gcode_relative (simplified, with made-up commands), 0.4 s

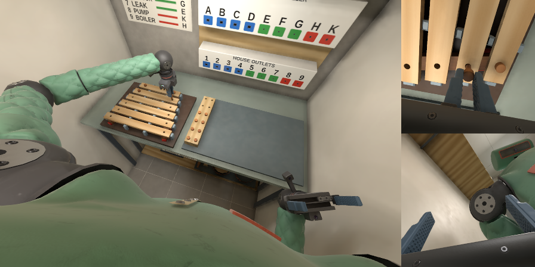R 270 -245 1220, -19 5 98, -39 91 -12, 110. L 713 400 965, 0 0 -100, 100 -1 0, 16. Base. Camera 122 26 1631, 50 16 -85, 31 -95 0

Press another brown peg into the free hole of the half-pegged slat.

T1 G91 G1 X-0.5 Y-0.3 Z0.1
T2 G91 G1 X0.2 Y-1.6 Z-29.1 A0.0 B0.0 C0.0 S0.2
